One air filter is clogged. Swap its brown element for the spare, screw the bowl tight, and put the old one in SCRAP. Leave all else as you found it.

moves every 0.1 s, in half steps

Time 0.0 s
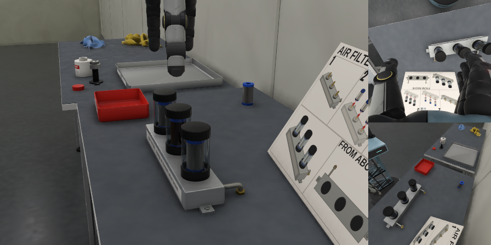C522 R493533416500600500493500600152t500408676i530590678m500590678r470590678e387421425

hold
R501502508500522500500t500503500i500497500m500497500r500497500
R499506520500554500500t500507500i500493500m500493500r500493500
R500510530500580500500t500510500i500490500m500490500r500490500
R500510534500588500500t500511500i500489500m500489500r500489500
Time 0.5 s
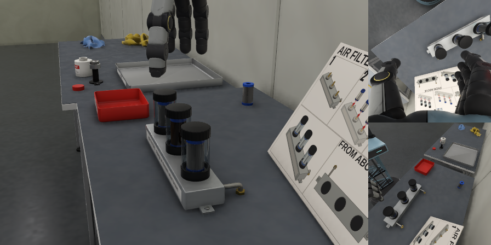C522 R494534420500600500532500595142t500416677i530581679m500581679r470581679e387421428

R500512534500588500500t500509499i500490499m500490499r500490499
R499512532500588500500t500508499i500490499m500490499r500490499
R499512532500588500500t500506500i500490500m500490500r500490500
R501510532500588500500t500506500i500489500m500489500r500489500
R501512532500588500500t500507500i500488500m500488500r500488500
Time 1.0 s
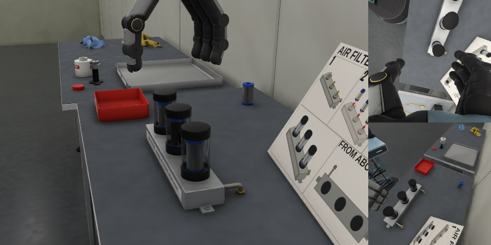C522 R494537428500600500589500546115t500426676i530565678m500565678r470565678e389420436

R501512532500588500500t500508500i500488500m500488500r500488500
R499514532500588500500t500509499i500489500m500489500r500489500
R499514532500588500500t500509499i500489500m500489500r500489500
R499514532500588500500t500509500i500489500m500489500r500489500
R501514532500588500500t500510500i500495500m500495500r500495500
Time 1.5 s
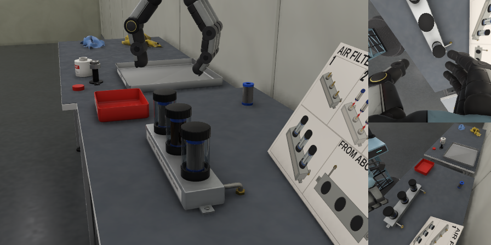C522 R493540436500600500596500471087t500438676i530549678m500549678r470549678e390420443

R500516530500588500500t500511500i500496500m500496500r500496500
R500516530499588498500t500511500i500498500m500498500r500498500
R500516530499588498500t500504500i500499500m500499500r500499500
R498516530500588500500t500503500i500496500m500496500r500496500
R500518530500588500500i500499500m500499500r500499500
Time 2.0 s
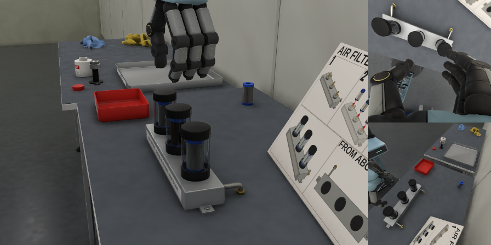C522 R493544443500600500548500412074t500448676i530545678m500545678r470545678e392421450

R500518530500588500500t500504500
R500518530500588500500t500506500i500497500m500497500r500497500
R500518530500588500500t500501500i500501500m500501500r500501500
R499520528500588500500t500501500i500499500m500499500r500499500
R499520528499590498500t500501500i500501500m500501500r500501500e506506528
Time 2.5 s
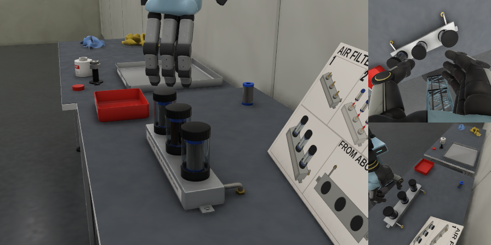C522 R494549451500600500473500404070t500451676i530545678m500545678r470545678e394423458

R499520528499592498500i500501500m500501500r500501500
R499522528500592500500
R499524528500592500500
R501526525500592500500
R499526522500592500500
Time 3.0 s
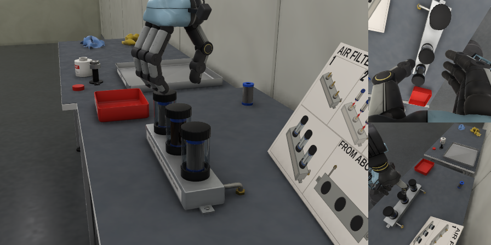C522 R494555457500600500412500453070t500452676i530545678m500545678r470545678e396425467

R500522513500574500500
R500514506498538501500
hold
R500498500500500500500
R500498500
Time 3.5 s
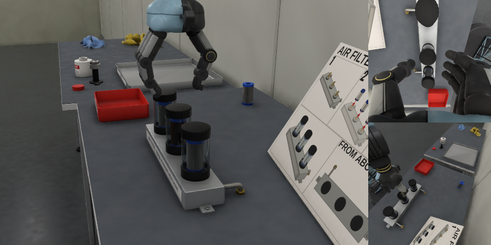C522 R494557459500600500403500477070t500452676i530545678m500545678r470545678e397427471

R500502500
R508522504
R515540505
R515550505
R507544502
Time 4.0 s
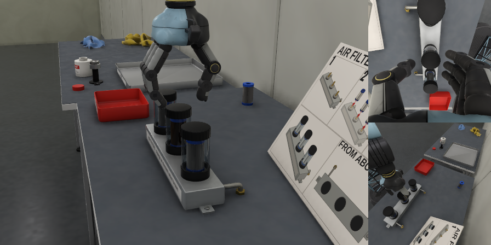C522 R496565460499600500403499476070t500452676i530545678m500545678r470545678e402430472

R499540498
R499536498
R500524500
hold
hold
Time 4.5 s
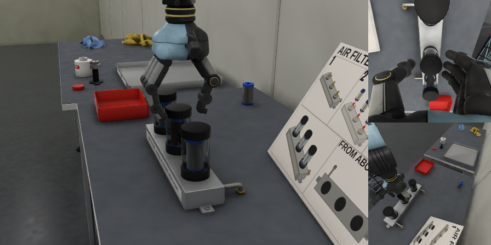C522 R496571459500600500403500476070t500452676i530545678m500545678r470545678e405432473

hold
hold
Rt500504500i500497500m500497500r500497500
Rt500507500i500493500m500493500r500493500
Rt500510500i500490500m500490500r500490500
Rt500512500i500488500m500488500r500488500
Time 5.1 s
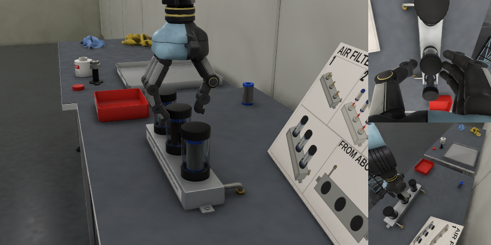C522 R496571459500600500403500476058t500459676i530538678m500540678r470538678e405432473

Rt500512500i500488500m500501500r500488500
Rt500512500i500488500r500488500
Rt500501500i500488500r500488500
Rt500504498i500500499m500493499r500500499
Rt500513495i500498498m500486498r500496497
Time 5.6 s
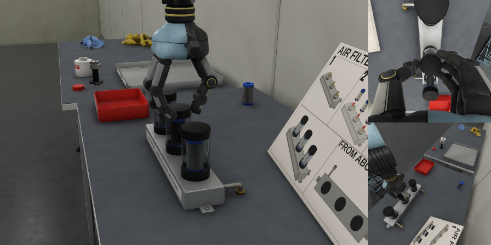C522 R496571459500600500403500476052t500465676i530525678m500540678r470529678e405432473

Rt500524491i500495497m500485497r500491496
Rt500525491i500492497m500485497r500489496
Rt500525492i500493498m500484497r500488497
Rm500483497
Ri500498500m500482497
hold
R497498499499494498500
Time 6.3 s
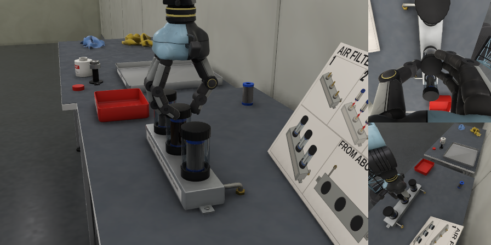C522 R496571459499600500403499476049t500468675i530520675m500540678r470528677e405432473

R498498501499460498500
R498498501502422499500
R498498501502398499500
R498498501502394499500
R498498501500392500500e500492453
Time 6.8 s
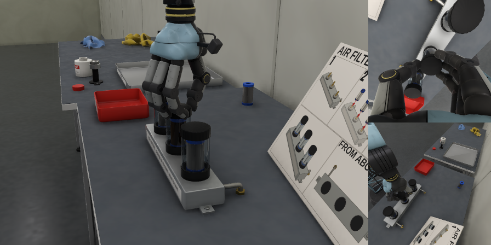C522 R496571460500600500434500425049t500468675i530520676m500540678r470528677e405431467

R498498501500392500500
R498496501502394499500
R497496499502394499500
R499496498502394499500
R499496498502394499500
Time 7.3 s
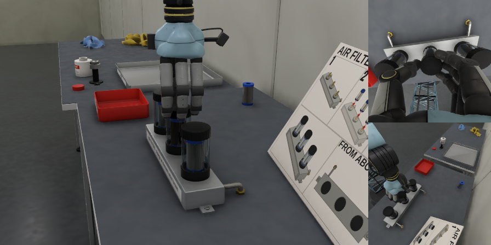C522 R495571461500600499519499402049t500468675i530519676m500540678r470528678e405430457

R499496498502394499500
R501496496500396500500
R501496497500396500500
R501496497500398500500
R502496495502398499500
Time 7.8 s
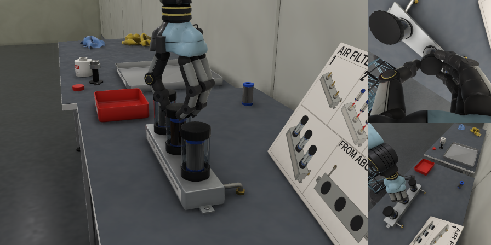C522 R494571461500600499584499446049t500468676i530519675m500540678r470528678e405429448

R503496497502398499500
R505496496500398500500e506506451
R505496496500400500500
R505496496500400500500
R506496498500398500500
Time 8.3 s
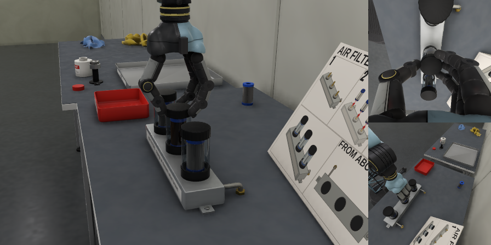C522 R494571460500600500593500537049t500467676i530519675m500539678r470527677e406430438

R506496498500398500500
R506496498500398500500
R508496499500398500500
R508496499500396500500
R508496499500394500500
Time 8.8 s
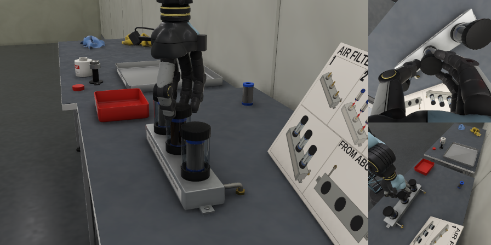C522 R494571459500600500531500595049t500467676i530519675m500539678r470527677e407433427

R507496502499394498500
R507496502499394498500
R508496504500394500500e508524446
R508496504500394500500
R508496504502394499500
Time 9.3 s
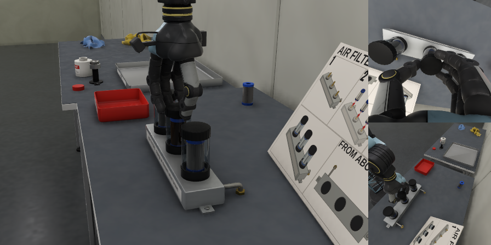C522 R495571458499600500444500583049t500468676i530519676m500540678r470528678e409438415

R506496506501394497500
R506494506499394498500
R505494507499392498500
R505496507499394498500
R503494508501396497500
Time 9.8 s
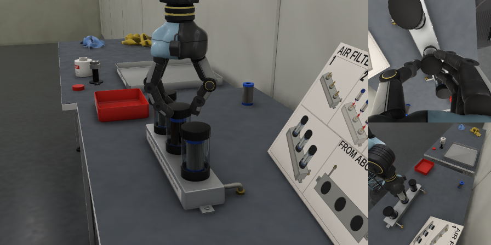C522 R496571459500600500400500506049t500468676i530520676m500540678r470528678e412445403

R502494506501410497500
R501494504501446497500
R499494504499480498500
Re500502494
hold
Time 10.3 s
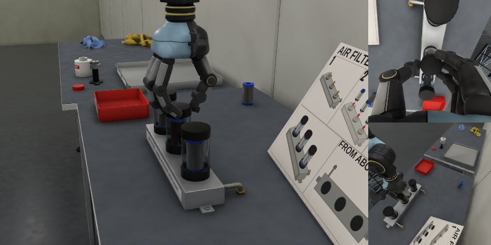C522 R496571459500600499406499465049t500468676i530520676m500540678r470528678e414449398

R501494502502500499500
hold
hold
Rt500521493i500497499m500483496r500489497
Rt500509498i500499500m500492499r500495499
Rt500499500i500501500m500500501r500500501
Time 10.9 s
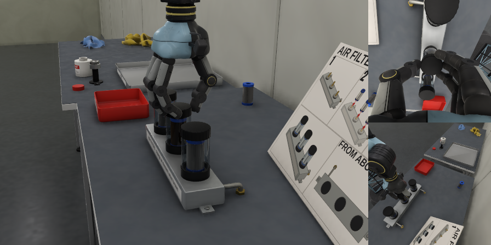C522 R496571459499600499406499465050t500468676i530520676m500541679r470529678e414450397

Rm500501500r500501500
R498496501i500501500
Rt500499500i500501500m500500499r500500499
Rt500498500i500502500m500501500r500501500
Rt500494499i500508500m500505499r500507499
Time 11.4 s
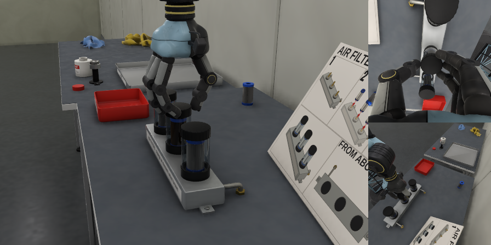C522 R496570459500600500406500465055t500465676i530522676m500543679r470531678e413450397

Rt500489499i500518501m500508499r500512499
Rt500489500i500524501m500509500r500512500
Ri500516501m500505500
Rt500496500i500507501m500501500
Rm500498500r500501500
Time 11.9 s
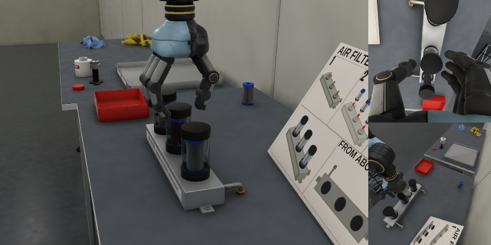C522 R496570459500600500406500465073t500454676i530544678m500551678r470543678e413450397

R500500500500528500500m500497500
R498502501500566500500m500497500
R496502501500592500500m500497500
R496500501500598500500m500497500
R497500499500600500500m500497500
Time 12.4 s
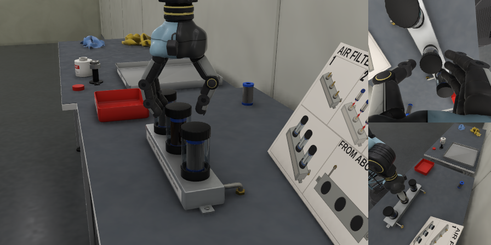C522 R495571460500600500404500527070t500454676i530543678m500547678r470543678e412444405

R497500499500602500500m500497500
R497500499500604500500m500497500
R497500499500604500500
R498500501500604500500m500498500
R500500500500604500500
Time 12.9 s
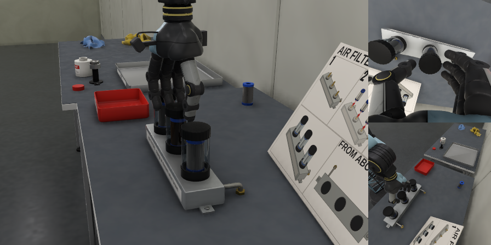C522 R495571460500600500462500592067t500454676i530543678m500544678r470543678e409437418

R500500500500604500500e495484540
R500500500500604500500
R500500500500604500500
R500498500500604500500
R500498500500602500500
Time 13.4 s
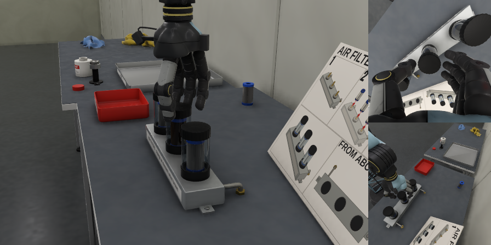C522 R495571460500600500549500587066t500454676i530543678m500544678r470544678e408433429

R499500498500602500500
R500500500500604500500
R498500501500604500500
R500500500500604500500
R500500500500604500500
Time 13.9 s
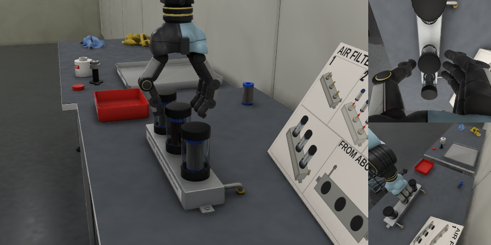C522 R495571459500600500599500515066t500454675i530543678m500544678r470544678e406430440

R500498500500602500500
R500498500500600500500e496496531
R500500500500600500500
R500502500500600500500
R501500502500600500500
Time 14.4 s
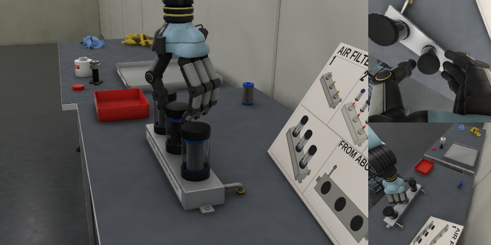C522 R495571460500600500574500433066t500454676i530543678m500544678r470544678e406429449

R499498503500600500500
R500500500500600500500
R500500500498598501500
R500500500498598501500
R500500500499598498500
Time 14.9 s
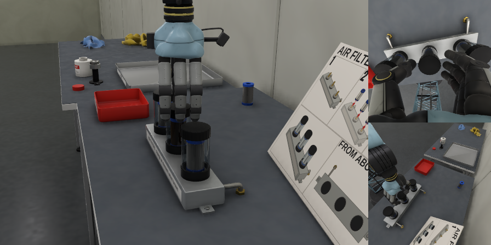C522 R495571460500600500497500400066t500454675i530543678m500544678r470544678e405429458

R499500498499600498500e496502531
R499500498500600500500
R500500500500600500500
R501500502500600500500
R499500503498600501500
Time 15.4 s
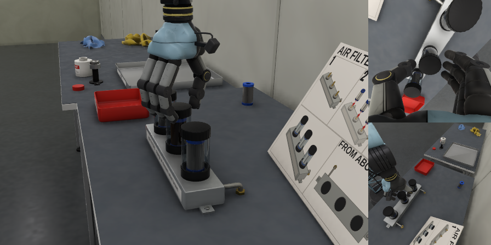C522 R495571460500600501421501439066t500454675i530543678m500544678r470544678e404430467

R500500500498600501500
R500500500500574500500
R499498498500536500500
hold
hold
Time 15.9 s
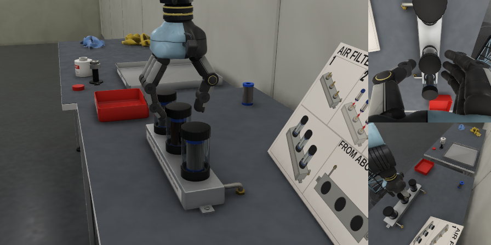C522 R495570460500600500403500477066t500454675i530543678m500544678r470544678e404431473

hold
Rt500502500i500498500m500497500r500498500
R500500500t500506500i500494500m500494500r500494500
Rt500509500i500491500m500491500r500491500
Rt500511500i500489500m500489500r500489500
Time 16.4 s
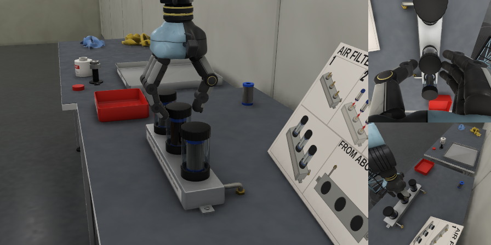C522 R495570460500600500403500476055t500459676i530537678m500538678r470537678e404431473

Rt500512500i500488500m500488500r500488500
Rt500512500i500488500m500500499r500488500
Rt500499500i500488500m500501499r500488500
R500502500t500506498i500500499m500493498r500500499
Rt500515495i500498498m500485497r500498498
